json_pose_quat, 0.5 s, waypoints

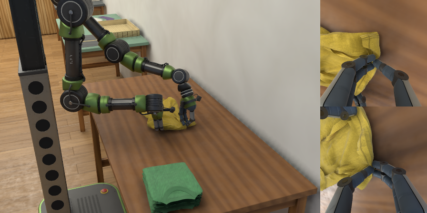R 412 -204 29, 18 26 -95, -28 -91 -31, 0, tips 0 -8 144, 12 5 146, -12 5 145. L 549 -210 30, -4 10 -99, 30 -95 -11, 0, tips 0 7 145, 12 -4 146, -12 -4 147. Base. Camera -49 -1675 876, 27 86 -43, 95 -31 -3
{"right": {"position": [0.412, -0.204, 0.029], "rotation": [0.146, -0.975, 0.153, -0.068], "gripper": 0.000, "thumb": [0.000, -0.008, 0.144], "index": [0.012, 0.005, 0.146], "middle": [-0.012, 0.005, 0.145]}, "left": {"position": [0.549, -0.210, 0.030], "rotation": [0.052, -0.987, -0.153, 0.010], "gripper": 0.000, "thumb": [0.000, 0.007, 0.145], "index": [0.012, -0.004, 0.146], "middle": [-0.012, -0.004, 0.147]}, "base": [0.000, 0.000, 0.000]}

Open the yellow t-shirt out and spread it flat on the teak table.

{"right": {"position": [0.412, -0.204, 0.030], "thumb": [0.000, 0.002, 0.140], "index": [0.012, -0.005, 0.142], "middle": [-0.012, -0.001, 0.143]}, "left": {"gripper": 0.020, "thumb": [0.000, 0.020, 0.146], "index": [0.012, -0.019, 0.147], "middle": [-0.012, -0.019, 0.146]}}
